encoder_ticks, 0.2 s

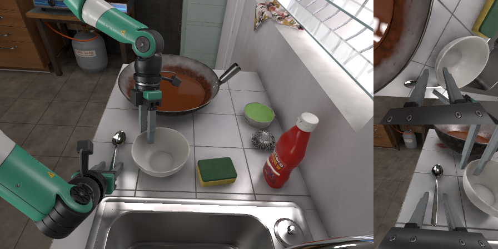R joints 26 18 36 -134 82 -132, 271 -141 14, 4 77 -64, 100 -5 0, 35. L joints -26 34 38 -158 66 49, 360 -67 52, -4 -36 -93, 53 -80 29, 36. Torso joints 559. Base. Camera 416 -484 513, 9 71 -70, 100 -5 7
2346,2249,2453,519,2984,546,35,1756,2434,2481,251,2801,2610,36,559,0,0,2048

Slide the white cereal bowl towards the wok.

2344,2250,2449,517,2979,546,36,1755,2435,2480,251,2800,2610,36,559,0,0,2048
